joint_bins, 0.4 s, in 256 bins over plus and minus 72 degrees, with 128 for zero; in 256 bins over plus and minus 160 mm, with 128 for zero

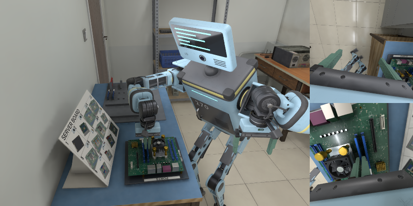R joints 122 14 -84 84 -93 97 14, 544 -28 76, 3 -2 -100, 83 -56 4, 5. L joints 151 75 -88 119 112 -113 93, 379 379 225, -1 0 -100, 71 -71 -1, 110. Torso joints 338. Base. Camera 1036 612 751, -57 -67 -48, -76 65 -1

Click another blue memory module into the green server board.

127 128 127 128 127 127 128 0 128 128 128 128 128 128 128 255 128 128 128 128
